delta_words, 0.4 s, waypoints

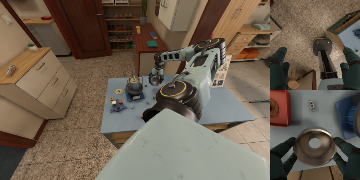R 176 558 578, 0 100 0, -99 0 13, 75, tips 19 -45 131, 19 46 132, -19 46 132, -19 -45 131. L -425 135 -17, 0 100 0, 55 0 84, 112, tips 19 66 131, 19 -66 131, -19 -66 131, -19 66 131. Base. Head -57 50. Camera 696, 0 77 64, 100 0 0

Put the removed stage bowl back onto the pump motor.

R left 39 up 124 near 8 cw 34 close 15t500521498i500466495m500466495r500533495 L right 0 B500500500
